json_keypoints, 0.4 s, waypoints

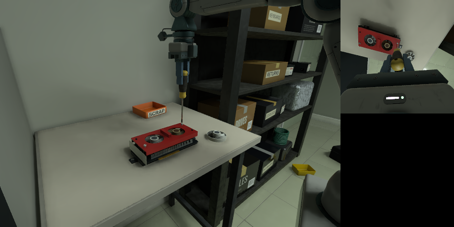R 578 46 224, -1 0 -100, 12 -99 0, 31. Base. Camera 229 559 332, 58 -74 -35, -78 -62 0
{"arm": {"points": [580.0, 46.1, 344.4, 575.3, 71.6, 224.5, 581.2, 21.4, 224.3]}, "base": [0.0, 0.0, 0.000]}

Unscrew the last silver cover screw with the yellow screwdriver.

{"arm": {"points": [580.7, 44.4, 341.4, 577.7, 55.0, 221.4, 580.1, 34.7, 221.3]}, "base": [-0.1, 0.0, 0.000]}
